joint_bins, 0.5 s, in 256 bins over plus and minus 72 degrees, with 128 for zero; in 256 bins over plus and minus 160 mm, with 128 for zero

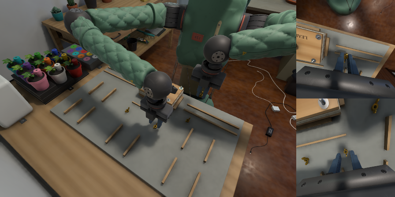R joints 102 36 -98 107 98 -86 81, 736 -74 50, 0 0 -100, 19 98 0, 29. L joints 128 36 -116 127 113 -71 71, 567 64 111, 0 0 -100, 16 99 0, 13. Torso joints 454. Camera 1068 39 598, -60 -26 -75, -40 92 0

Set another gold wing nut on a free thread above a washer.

126 128 127 129 126 130 130 66 128 128 128 128 128 128 128 1 128
